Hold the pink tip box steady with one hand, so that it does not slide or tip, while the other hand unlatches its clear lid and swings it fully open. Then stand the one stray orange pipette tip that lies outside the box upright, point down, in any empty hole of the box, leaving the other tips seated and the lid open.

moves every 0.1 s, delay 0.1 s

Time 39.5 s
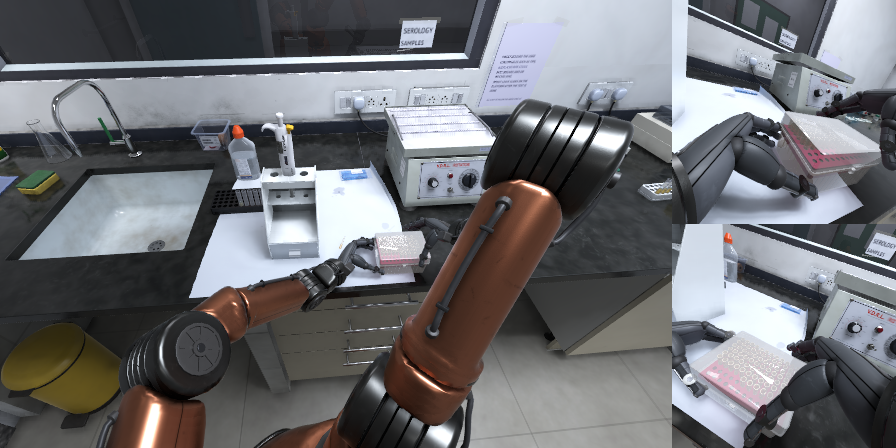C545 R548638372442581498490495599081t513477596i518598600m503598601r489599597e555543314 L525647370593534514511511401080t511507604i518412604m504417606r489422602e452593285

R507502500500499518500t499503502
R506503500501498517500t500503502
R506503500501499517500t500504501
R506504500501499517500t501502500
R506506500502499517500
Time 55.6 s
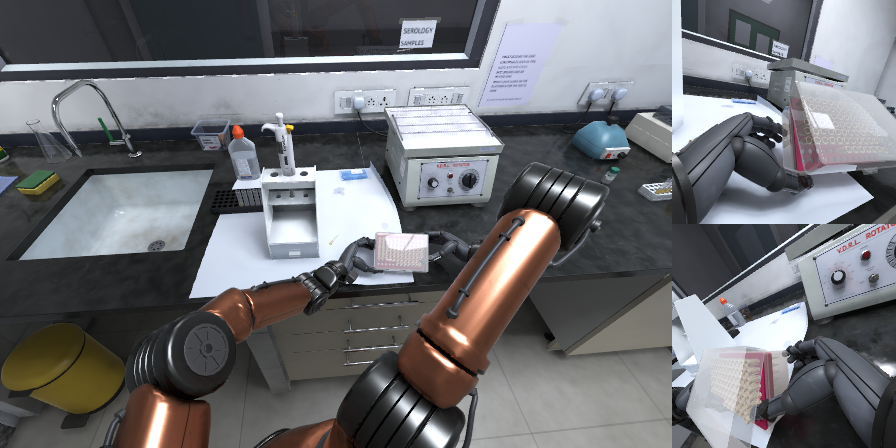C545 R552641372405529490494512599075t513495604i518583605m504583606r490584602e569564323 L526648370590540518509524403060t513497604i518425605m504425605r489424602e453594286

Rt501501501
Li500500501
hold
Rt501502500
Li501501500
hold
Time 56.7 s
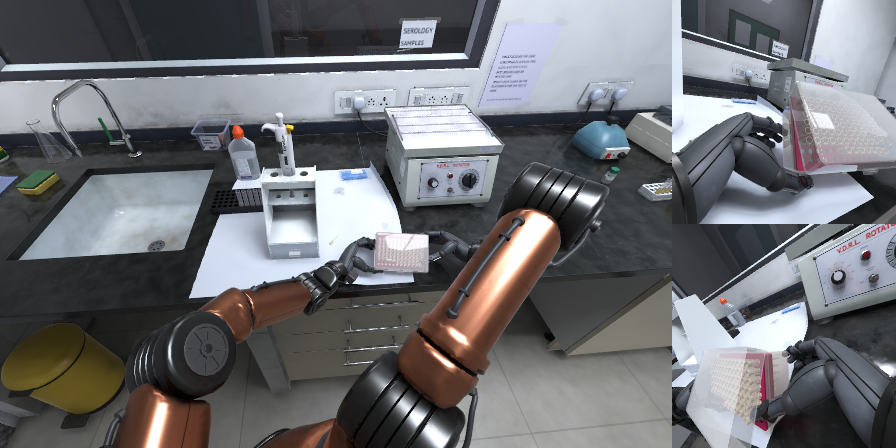C545 R552641372405529490494512599076t512495604i518583605m504583606r490584602e569564323 L526648370590540518509524403060t513497604i518424605m504425605r489424602e453594286

Rt501502501
hold
hold
Rt502502501
Li500501500
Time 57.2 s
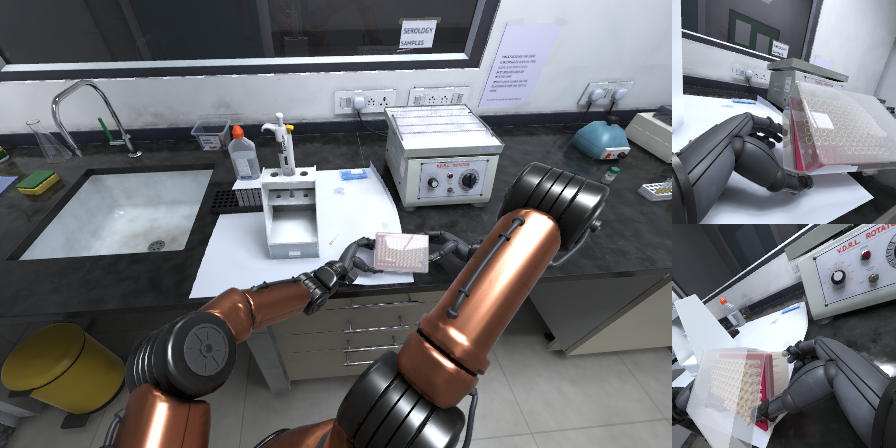C545 R552641372405529490494512599076t512495605i518583605m504583606r490584602e569564323 L526648370590540518509524403060t513497604i518424605m504425605r489424602e453594286

hold
hold
hold
Rt501502500
hold
hold
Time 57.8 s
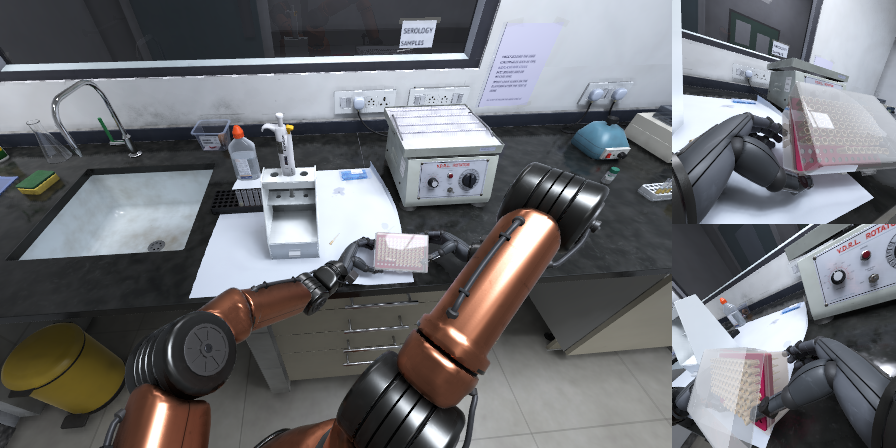C545 R552641372405529490494512599075t513495605i518583605m504583606r490584602e569564323 L526648370590540518509524403060t513497604i518424605m504425605r489424602e453594286

hold
Rt502501500
hold
hold
Rt501501500
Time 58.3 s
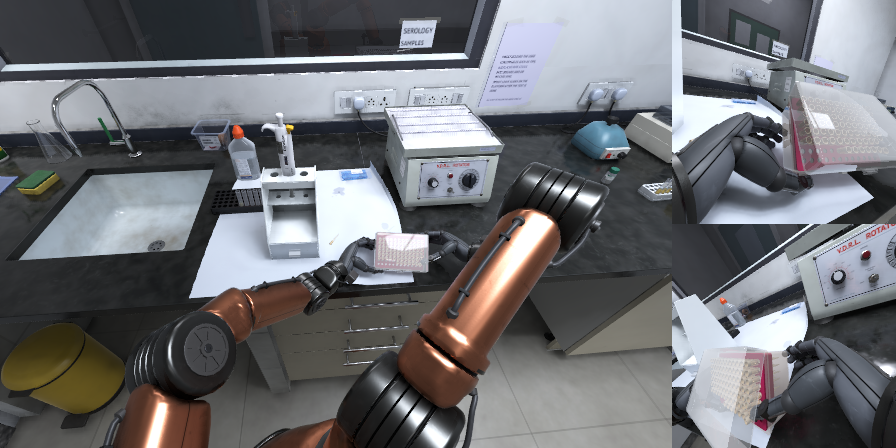C545 R552641372405529490494512599076t513495604i518583605m504583606r490584602e569564323 L526648370590540518509524403060t513497604i518424605m504425605r489424602e453594286

hold
hold
hold
hold
hold
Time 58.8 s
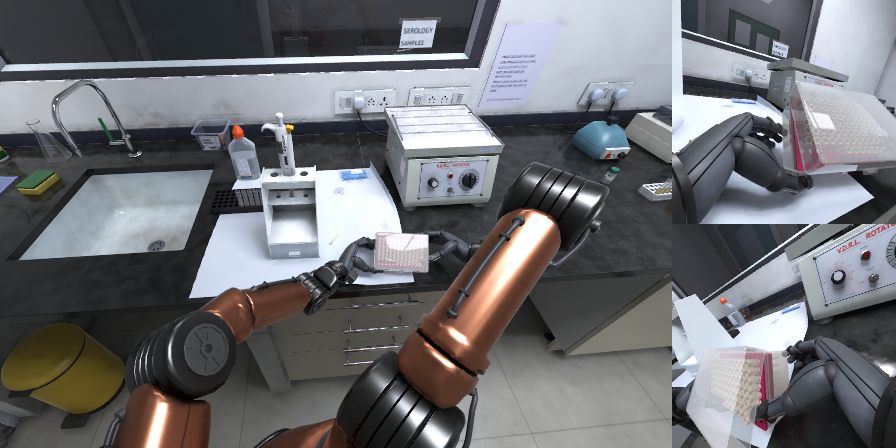C545 R551641372405529490494512599076t513495604i518583605m504583606r490584602e569564323 L526648370590540518509524403060t513497604i518424605m504425605r489424602e453594286

hold
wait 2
Rt501502501
hold
hold
Rt500502501 Li500500501
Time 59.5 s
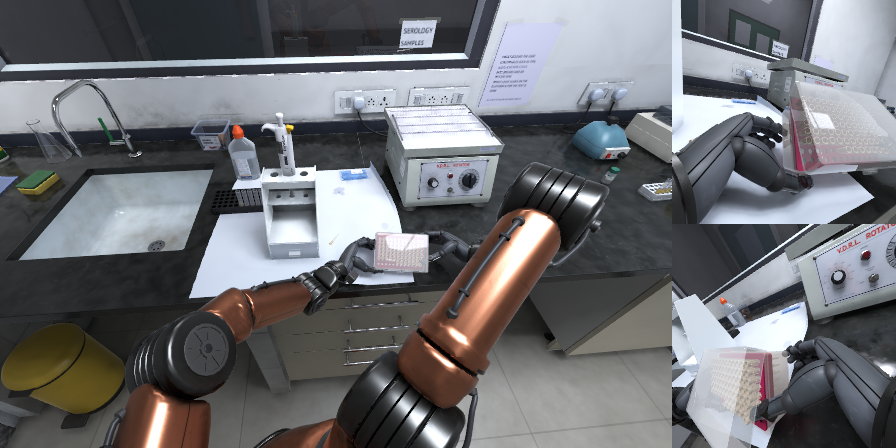C545 R552641372405529490494512599076t513495605i518583605m504583606r490584602e569564323 L526648370590540518509524403060t513497604i518424605m504425605r489424602e453594286

hold
hold
Li501501500
hold
Rt502502500 Li501502499
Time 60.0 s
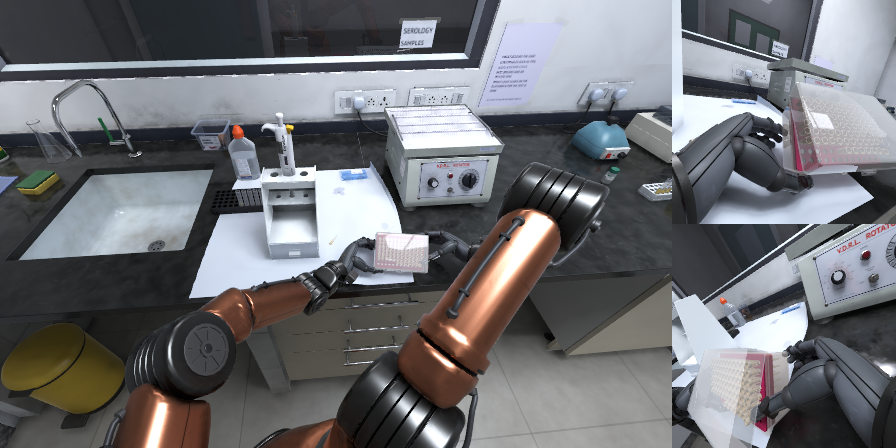C545 R552641372405529490494512599076t512495605i518583605m504583606r490584602e569564323 L526648370590540518509524403061t513497604i518424606m504425605r489424602e453594286

hold
hold
Li500501500
hold
Rt501501500
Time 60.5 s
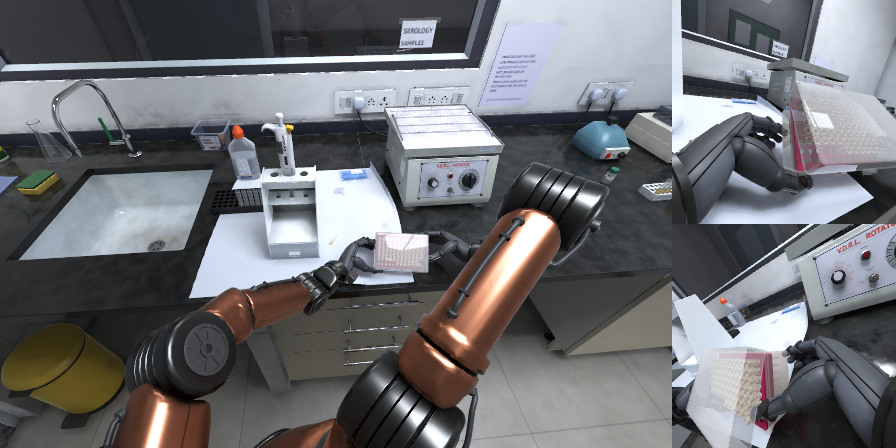C545 R552641372405529490494512599075t512495604i518583605m504583606r490584602e569564323 L526648370590540518509524403060t513497604i518425605m504425605r489424602e453594286

hold
hold
Rt502501500
hold
hold
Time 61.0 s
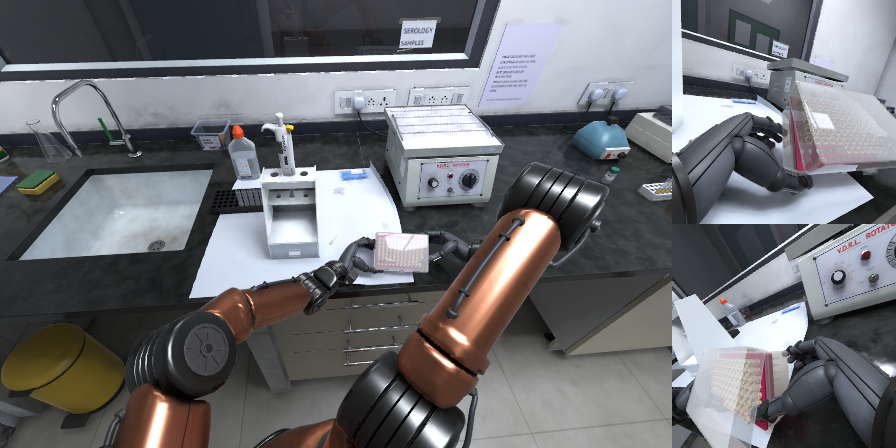C545 R551641372405529490494512599076t513495604i518583605m504583606r490584602e569564323 L526648370590540518509524403060t513497604i518425605m504425605r489424602e453594286

hold
hold
hold
Rt501501501 Li500500501
hold
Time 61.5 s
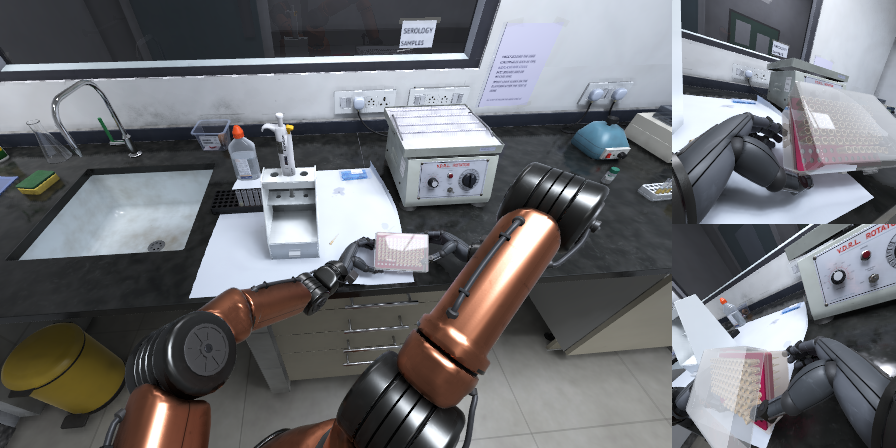C545 R551641372405529490494512599076t513495604i518583605m504583606r490584602e569564323 L526648370590540518509524403060t513497604i518425605m504425605r489424602e453594286

hold
Li501501500
hold
hold
R501499499
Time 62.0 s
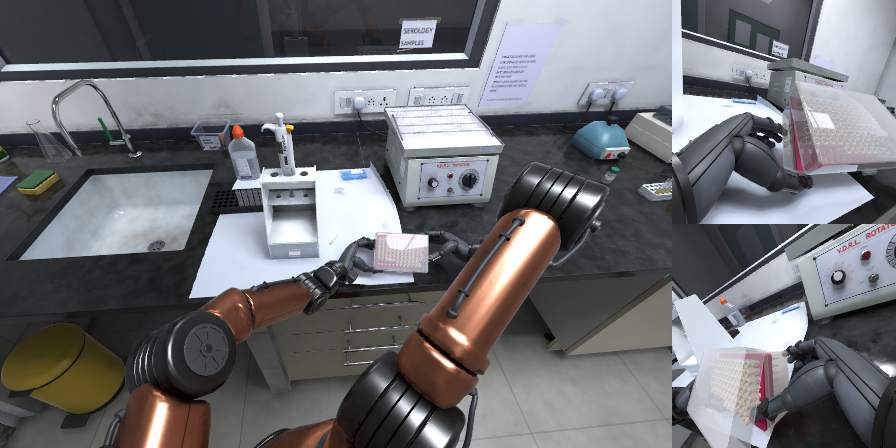C545 R552641372405529490494512599076t513495605i518583605m504583606r490584602e569564323 L526648370590540518509524403061t513497604i518424606m504425605r489424602e453594286

R503499499t501502500 Li500501500
R503499499
Li500501500
hold
Rt500499500
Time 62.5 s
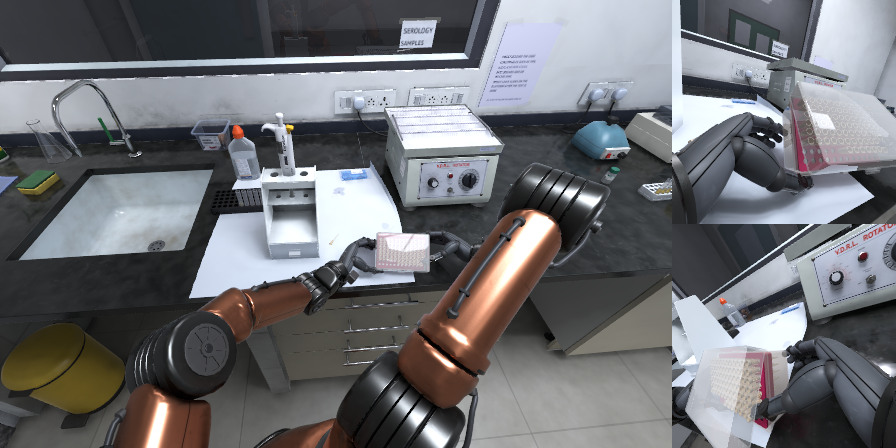C545 R552641371405529490494512599074t513496605i518583605m504583606r490584602e569565323 L526648370590540518509524403060t513497604i518425606m504425605r489424602e453594286

hold
hold
hold
hold
hold
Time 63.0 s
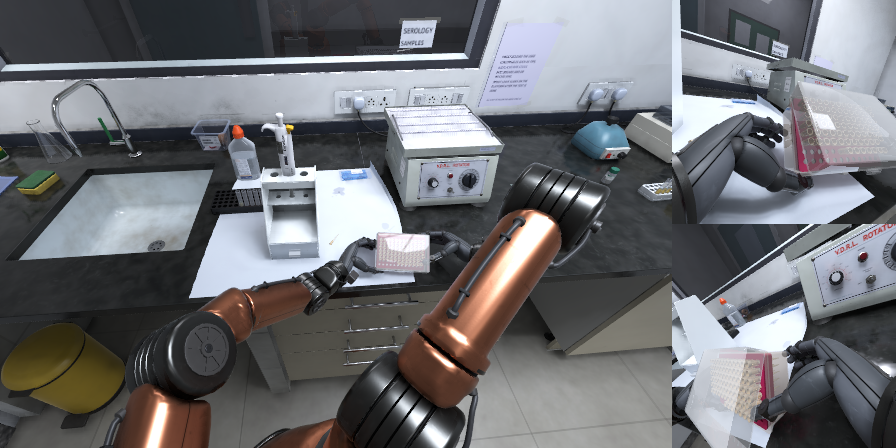C545 R552641371405529491494512599075t513495605i518583605m504583606r490584602e569565323 L526648370590540518509524403060t513497604i518425606m504425605r489424602e453594286

Li500500499
Rt501496499i500503500m500504500r500503500
R501499500499500500500t501486494i500515494m500516495r500514495
R502498500497500500500t499482490i500515493m500516494
R501498500496500500500t499487493r500512495
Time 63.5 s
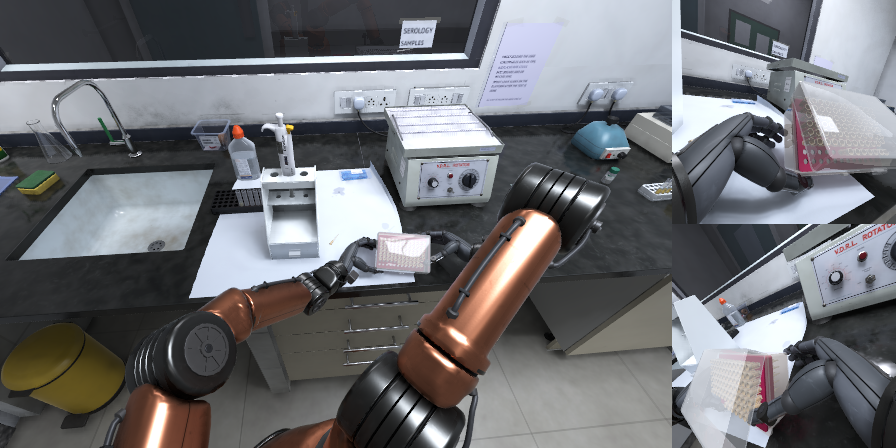C545 R553641371405529490494514599081t513485600i518595601m504595602r490595599e569564323 L526648370590540518509524403060t513497604i518425605m504425605r489424602e453594286

R499498500496500500500t500494497 Li500500501
R498499500497500500500t501498500
R497499500497500499500
R496499501496500499500
R495498501496500500500t500501500
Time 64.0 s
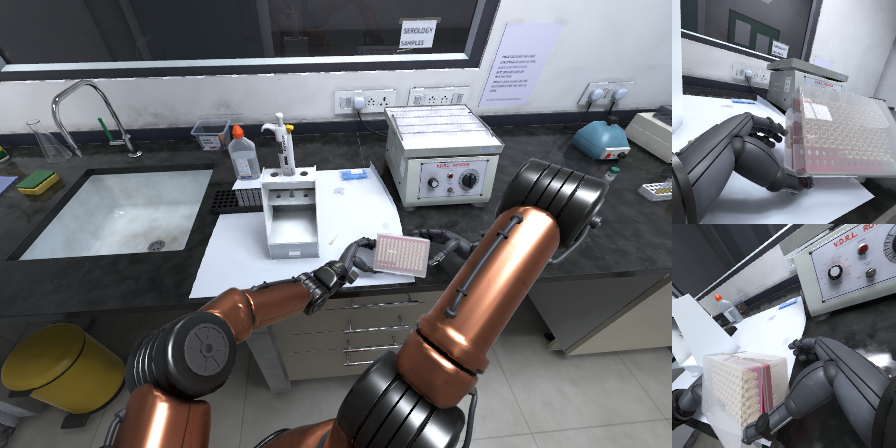C545 R552640372405529488494520598081t513479598i518599598m504600600r490600597e568563323 L526648370590540518509524403060t513497604i518425605m504425605r489424602e453594286

R495498500497500500500
R495498500497500500500
R496498501497500500500
R496499501497500500500
hold
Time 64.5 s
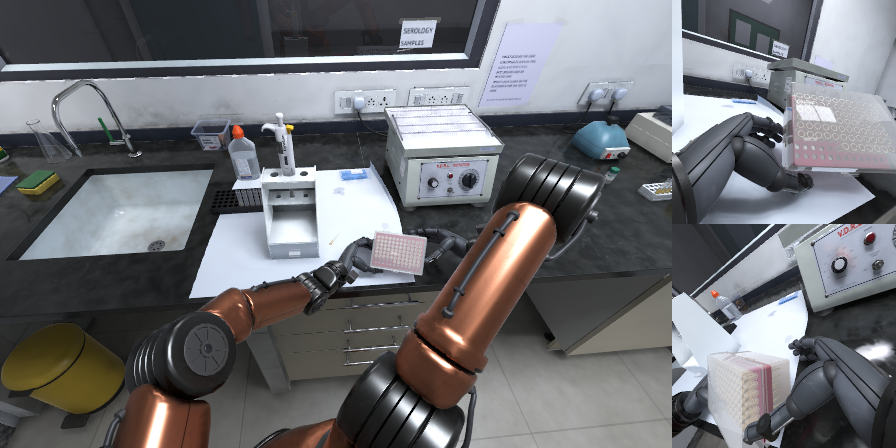C545 R550640372405528486494527596081t512479597i518599598m504600600r490600597e566561324 L525648370590540518509523403061t513497604i517423605m504425605r489424602e453594285

Rt502501501 Li501502500
hold
Li501503500
hold
Li502503500
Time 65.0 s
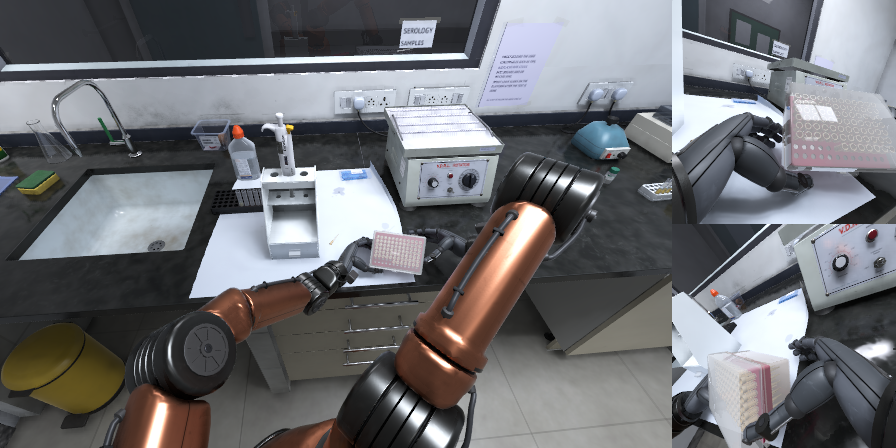C545 R550640372405528486494527596081t512479597i518599598m504600600r490600597e566561324 L525648370590540518509523403061t513497604i517423605m504425605r489424602e453594285

Li502503500
hold
Li501504501
Rt502502501
hold
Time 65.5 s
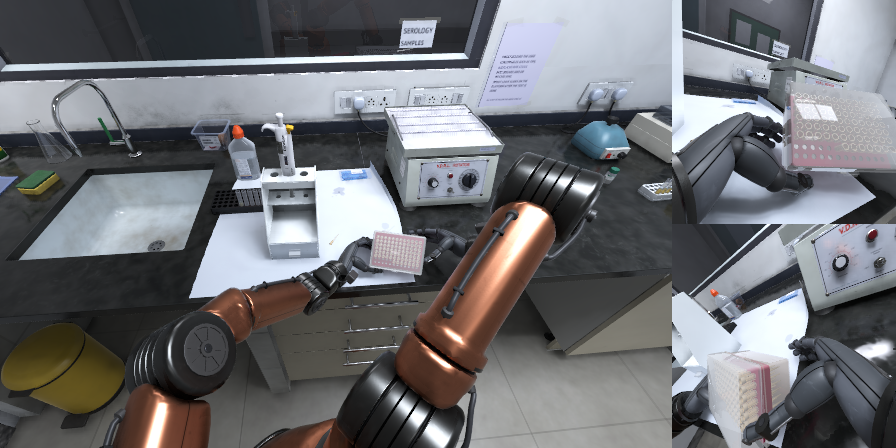C545 R550640372405528486493527596081t512479597i518599598m504600600r490600597e566561324 L525648370590540518509523403061t513497604i518424605m504425605r489424602e453594285

hold
Rt502503501
hold
Rt501503501
hold
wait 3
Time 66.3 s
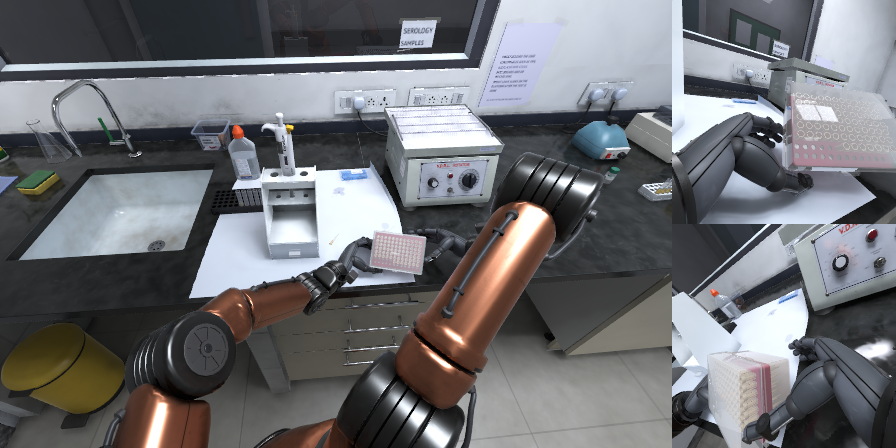C545 R550640372405528486493527596081t513479597i518599598m504600600r490600597e566561324 L525648370590540518509523403061t513497604i518424605m504425605r489424602e453594285

Li501504500
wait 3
Rt501503502
hold
Li501503501
hold
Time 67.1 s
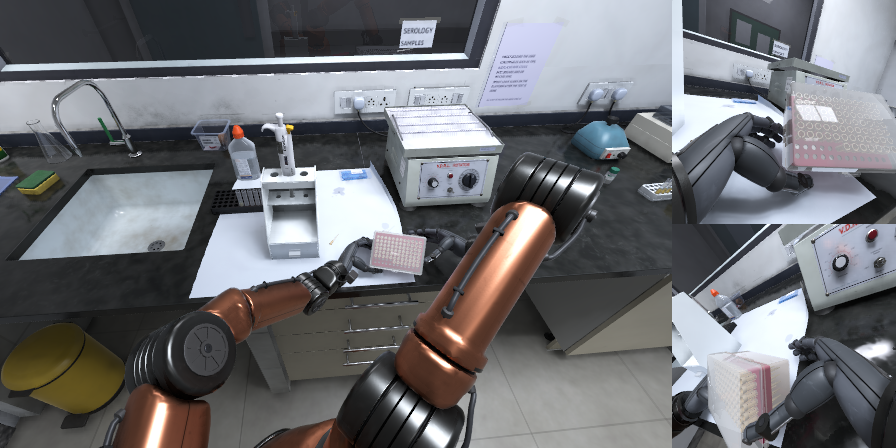C545 R550640372405528486493527596081t512478597i518599598m504600600r490600597e566561324 L525648370590540518509523403060t513497604i518425605m504425605r489424602e453594285

hold
Li501503500
Rt502504502
Rt502505502
hold
hold
hold
Li501502500
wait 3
Li501503501
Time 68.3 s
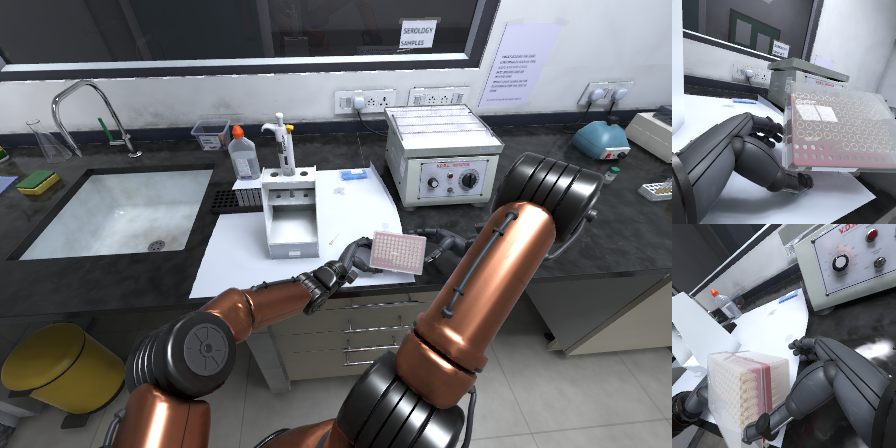C545 R550640372405528486493527596081t513479597i518599598m504600600r490600597e566561324 L525648370590540518509523403061t513497604i518424605m504425605r489424602e453594285

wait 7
Rt502505502
hold
Rt503505502
hold
Rt503504502 Li502504500
Rt503504502
hold
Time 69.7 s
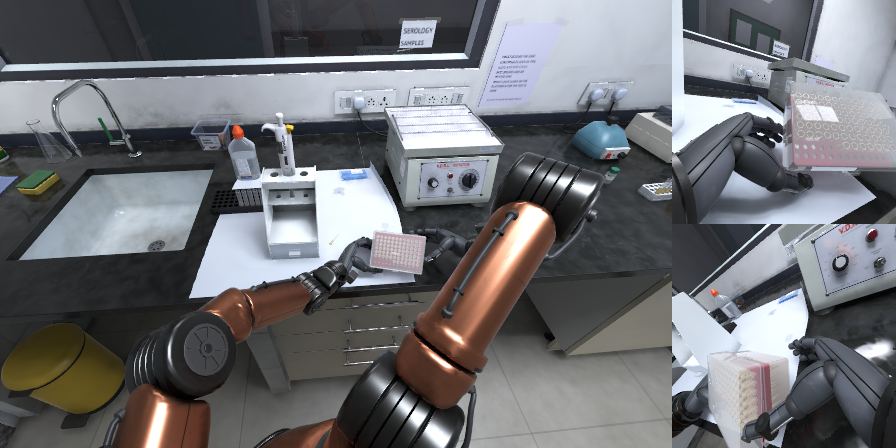C545 R550640372405528486493527596081t514479597i518599598m504600600r490600597e566561324 L525648370590540518509523403060t513497604i518424605m504425605r489424602e453594285

hold
hold
Li501503500
hold
hold
Li500503500
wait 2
Li501503501
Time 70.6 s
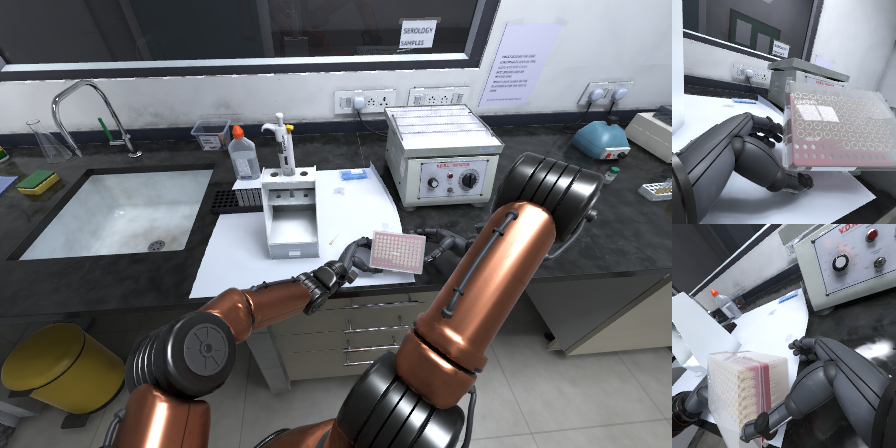C545 R550640372405528486493527596081t515479597i518599598m504600600r490600597e566561324 L525648370590540518509523403060t513497604i517424605m504425605r489424602e453594285

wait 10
Li502503500
hold
hold
hold
hold
hold
hold
Rt501505502
hold
Rt502505502
hold
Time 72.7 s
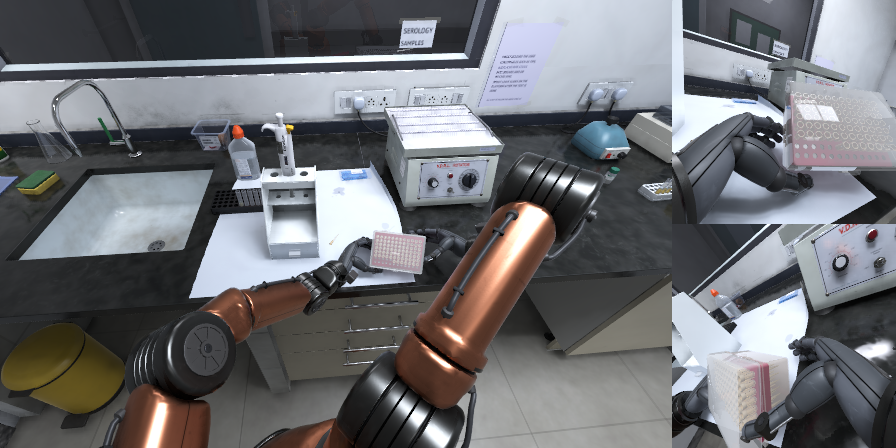C545 R550640372405528486493527596081t515479597i518599598m504600600r490600597e566561324 L525648370590540518509523403060t513497604i518424605m504425605r489424602e453594285

hold
Rt503505502 Li500503500
hold
Li500503501
Rt501504502 Li501503501
hold
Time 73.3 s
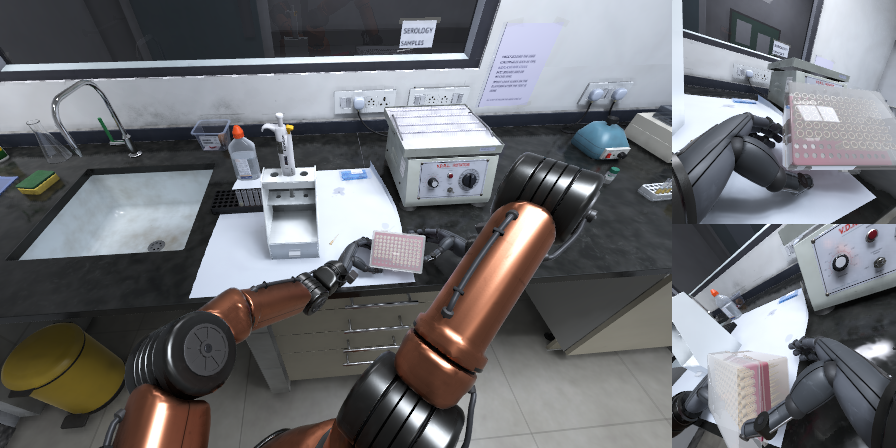C545 R550640372405528486493527596081t516480597i518599598m504600600r490600597e566561324 L525648370590540518509523403061t513497604i517424605m504425605r489424602e453594285

hold
Rt502504502
Rt502504502
Li502504500
Rt501504502
Rt500505502
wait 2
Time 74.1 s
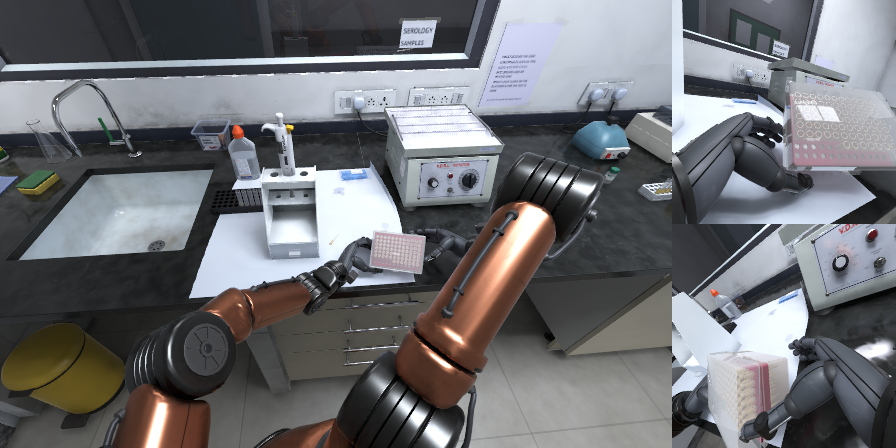C545 R550640372405528486493527596081t515479597i518599598m504600600r490600597e566561324 L525648370590540518509523403060t513497604i518425605m504425605r489424602e453594285

hold
Rt503504502 Li502502500
hold
hold
Rt501505502 Li501503501
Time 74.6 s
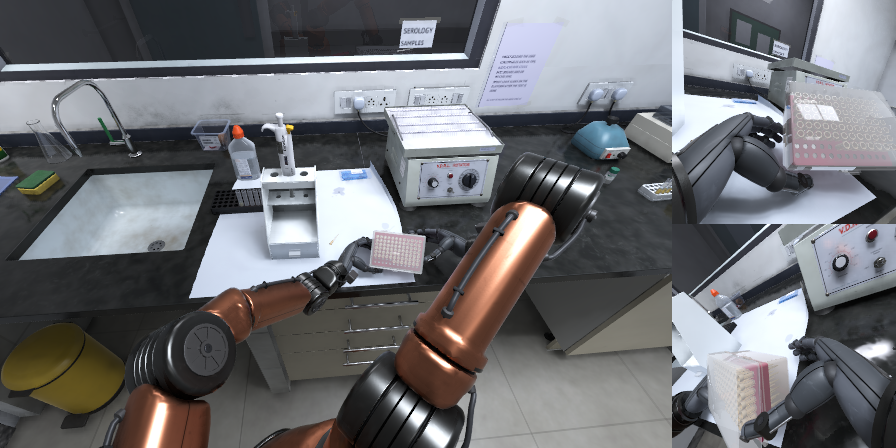C545 R550640372405528486493527596081t516479597i518599598m504600600r490600597e566561324 L525648370590540518509523403061t513497604i518424605m504425605r489424602e453594285

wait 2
Rt502504502
hold
Li500504500
hold
Rt501505502
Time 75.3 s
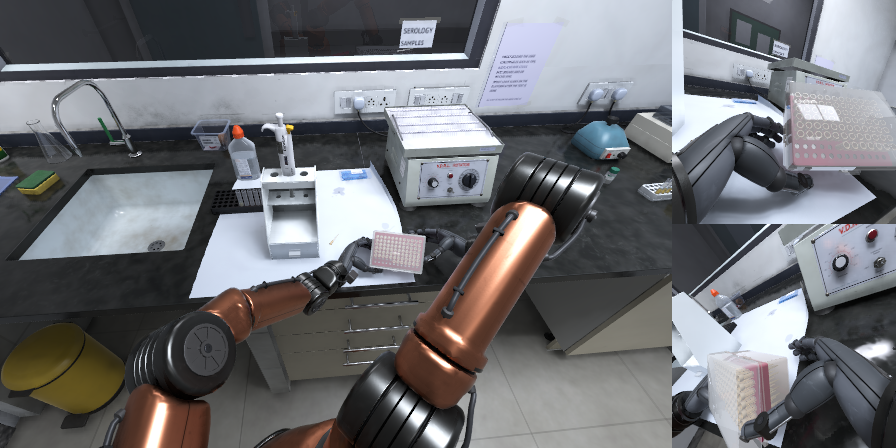C545 R550640372405528486493527596081t516479597i518599598m504600600r490600597e566561324 L525648370590540518509523403060t513497604i518424605m504425605r489424602e453594285

hold
hold
hold
Rt502504502
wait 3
Rt501505502
Li502503500
hold
Li502503501
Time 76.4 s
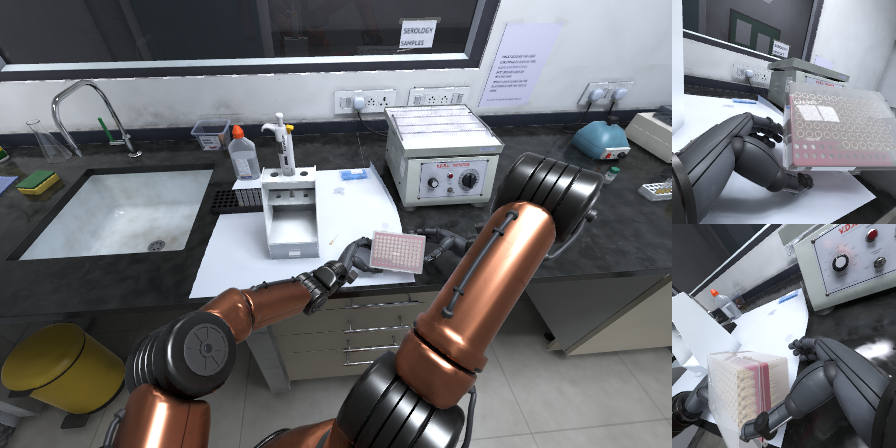C545 R550640372405528486493527596081t515479597i518599598m504600600r490600597e566561324 L525648370590540518509523403060t513497604i517425605m504425605r489424602e453594285

Rt502504502
hold
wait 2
Rt501505502 Li501504500
hold
hold
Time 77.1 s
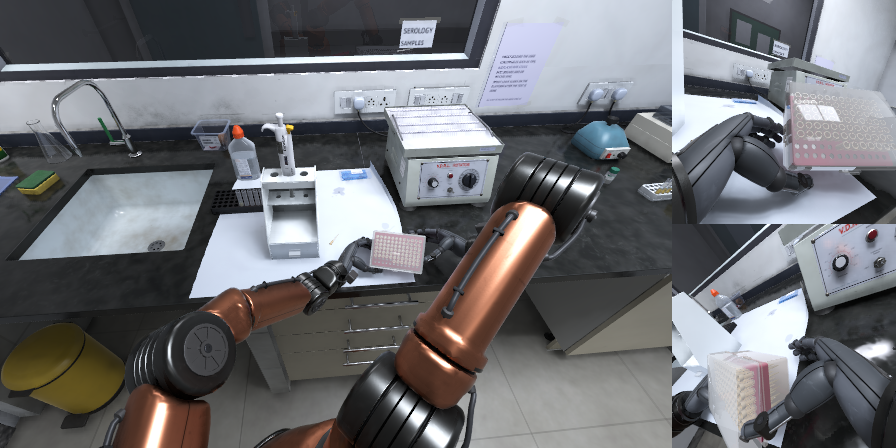C545 R550640372405528486493527596081t515479597i518599598m504600600r490600597e566561324 L525648370590540518509523403060t513497604i518424606m504425605r489424602e453594285

hold
Rt502505502
hold
Rt502504502
Rt501504502
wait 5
Li500503500
hold
hold
hold
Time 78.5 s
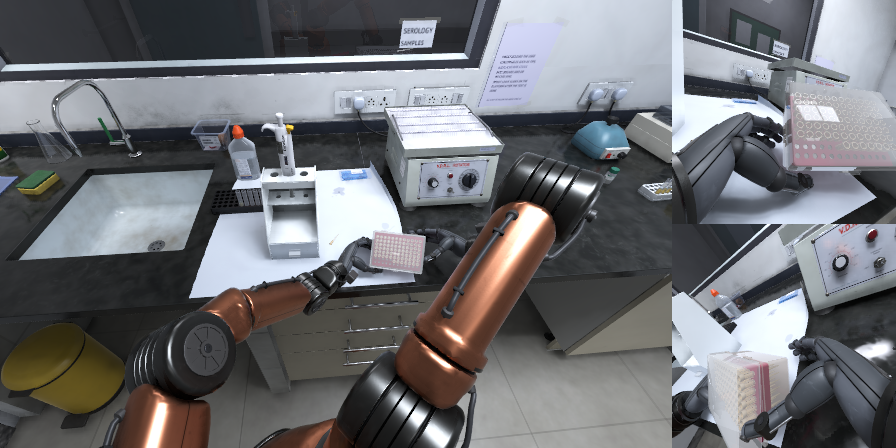C545 R550640372405528486493527596081t515479597i518599598m504600600r490600597e566561324 L525648370590540518509523403060t513497604i517425605m504425605r489424602e453594285

hold
Li502502500
hold
hold
hold
Li501503501
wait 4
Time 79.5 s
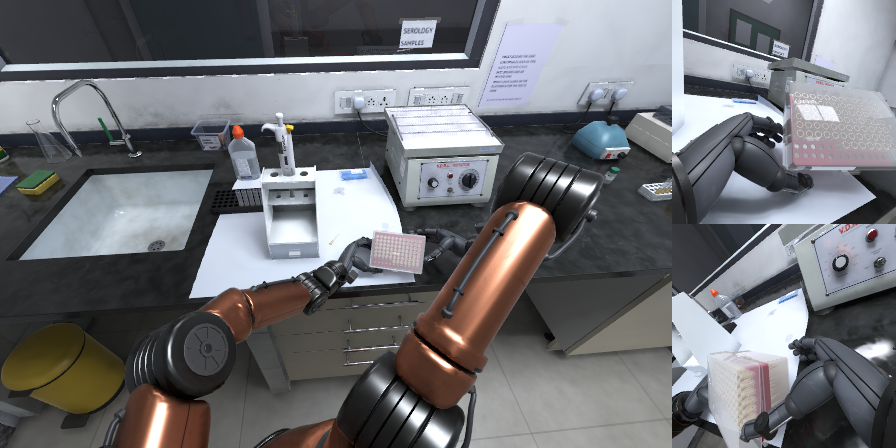C545 R550640372405528486493527596081t515479597i518599598m504600600r490600597e566561324 L525648370590540518509523403060t513497604i518424605m504425605r489424602e453594285

hold
hold
Li501504500
hold
hold
hold
hold
hold
Li501503501
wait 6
Li501504500
hold
R500499502
R501499503
R503500504
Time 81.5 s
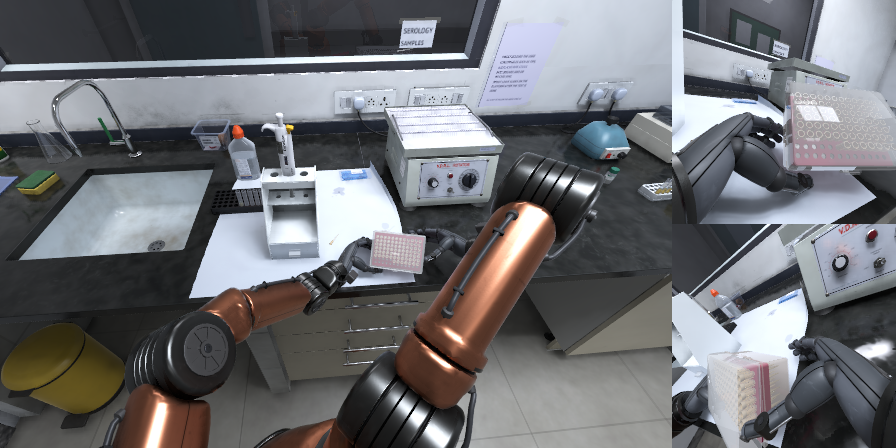C545 R550639372405528486493527596081t515479597i518599598m504600600r490600597e566561324 L525648370590540518509523403060t513497604i518425605m504425605r489424602e453594286

R504500506
R504500507
R504500508 Li502502500
R504500508
R504500508
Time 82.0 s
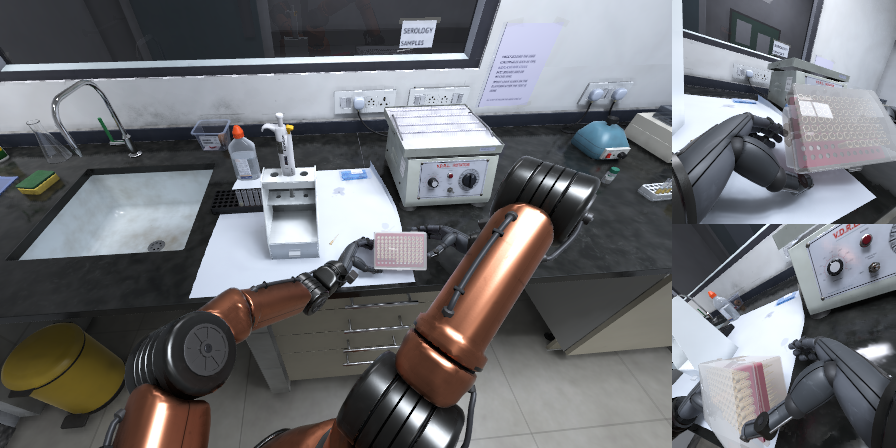C545 R553639376405528486493527596081t515479597i518599598m504600600r490600597e566564325 L525648370590540518509523403060t513497604i518425605m504425605r489424602e453594286

R504500508 Li501502500
R504499507
R503499505 Li500501500
R502500503
R503500502
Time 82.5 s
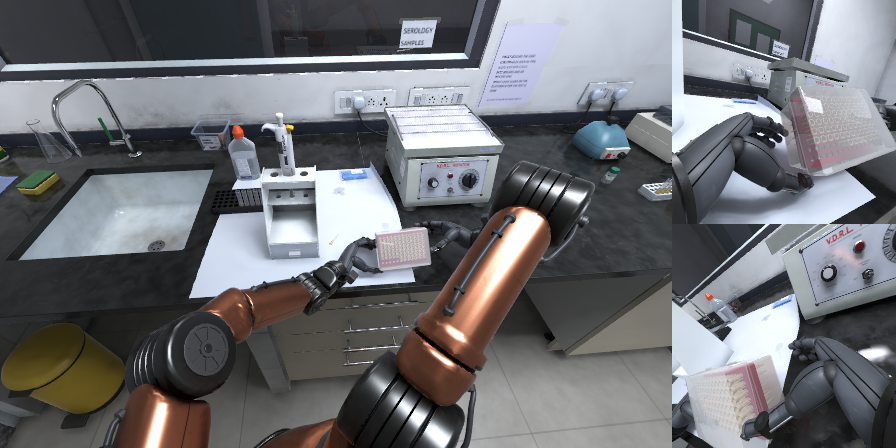C545 R555639379405528486493527596081t515480598i518599598m504600600r490600597e567566326 L525648370590540518509523403060t513497604i518426605m504425605r489424602e453594286

R505499500 Li501500500
R506499499 L501499500
R508498500t501501501 L502499502i500499500
R509497501t498498500 L502500504
R509496502t497497499 L502500504i499499500
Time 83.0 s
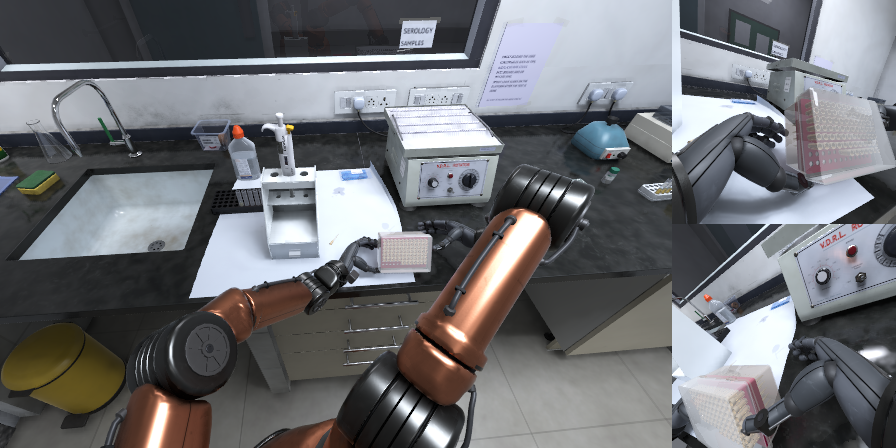C545 R558639380405528486494527596081t516483599i518599598m504600600r490600597e568567326 L526648371590540518509524403060t512497604i519426605m504425605r489424602e454594286

R508496502 L502500504
R506497502t498498499 L502499505
R505497502 L502499505
R503498501499500500500 L501499504
R502499500 L501500502
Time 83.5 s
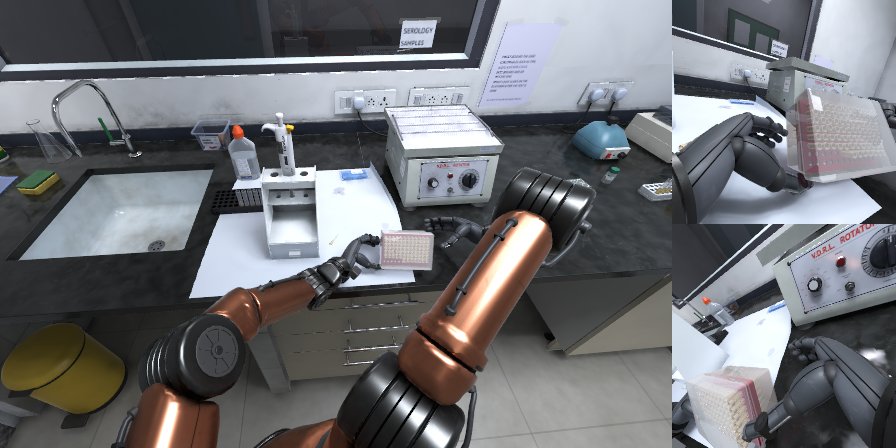C545 R562637381405528486494527596081t513480598i518599598m504600600r490600597e569568326 L527648373590540518508524403060t512497604i518425605m504425605r489424602e456596286

L501500501
hold
hold
hold
hold
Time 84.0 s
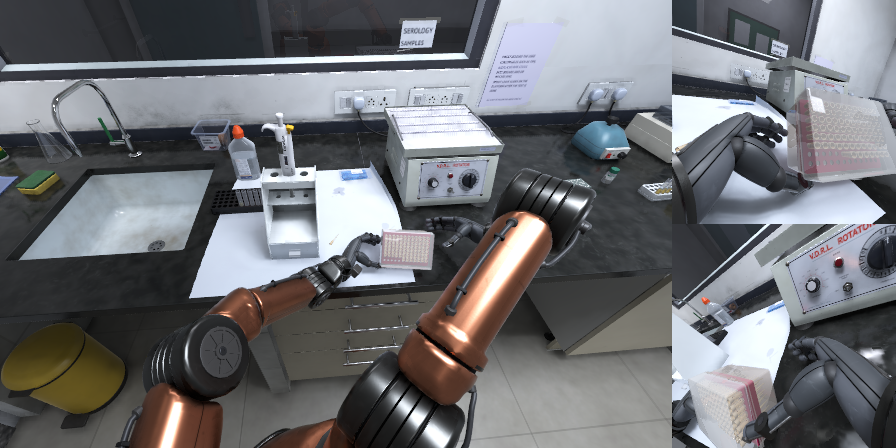C545 R562637381405528486494528596081t513480598i518599598m504600600r490600597e569568326 L528648374590540518509524403060t512497604i518425605m504425605r489424602e457597286

hold
hold
hold
hold
hold
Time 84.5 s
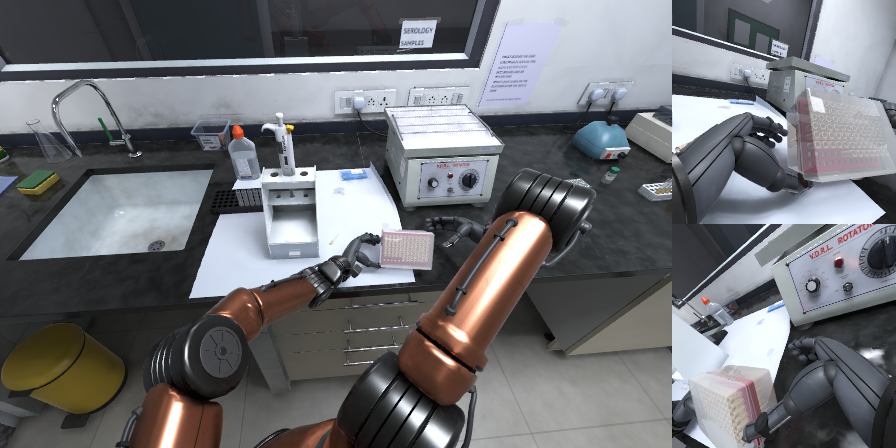C545 R562637381405528486494528596081t513480598i518599598m504600600r490600597e569568326 L528648374590540518509524403060t512497604i518425605m504425605r489424602e457597286

hold
hold
hold
hold
hold
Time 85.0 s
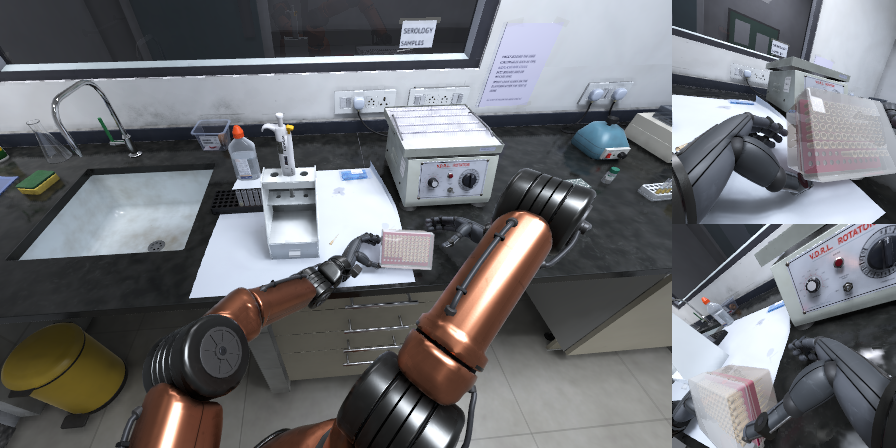C545 R562637381405528486494528596081t513480598i518599598m504600600r490600597e569568326 L528648374590540518509524403060t512497604i518425605m504425605r489424602e457597286

hold
R498501497502498500500 L500500501t500505500i500495500m500495500r500495500
R496504495503497500500 L500499503
R495506492504496500500 L500499503
R494506490504494500500 L500499503499500500500
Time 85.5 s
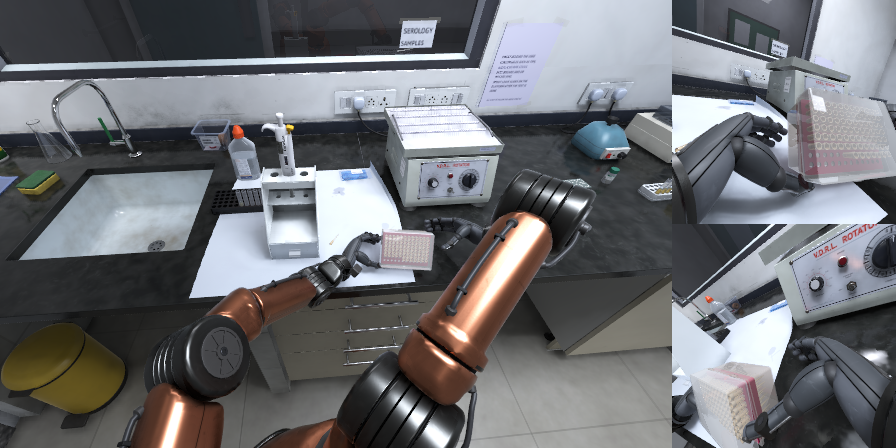C545 R561639380405528484491525596081t513480598i518599598m504600600r490600597e570569326 L528648375590540518509524403068t512501604i518421605m504420605r489420602e457597286

R493507489505494500500 L500499502498500500500i500499500
R492508489505494500500 L500499502498500500500
R493507489504494500500 L500498502498500500500
R495506491504495500500 L500498502497500500500
R497504493503496500500 L500498502497500501500
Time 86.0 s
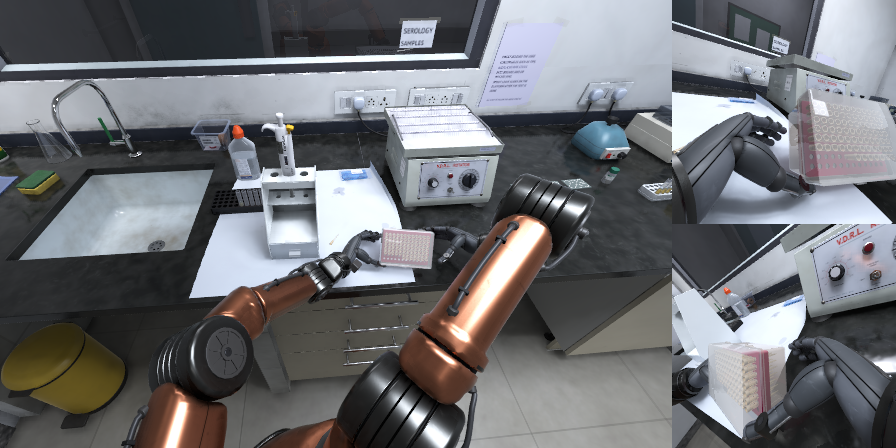C545 R558642374407530476481517597081t513480598i518599598m504600600r490600597e570571326 L528648376590540516508520402070t512502604i518419605m503420605r489419602e458597286

R497502495502497500500 L501498501496500501500
R498501498 L501499501496500500500
L500499501497500500500
L501499501498500500500
L501498501498499500500
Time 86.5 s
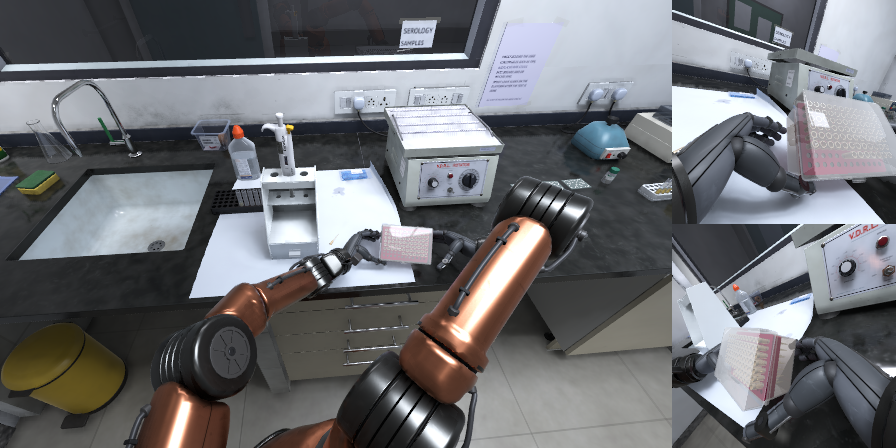C545 R557644372409530473477514596081t513480598i517600598m504600600r490600597e571572326 L528647377590542513508514401071t512502604i518419605m503420605r489419602e460596286

hold
L501499500499500500500t501499501
Ri501499501
hold
Lt502498500
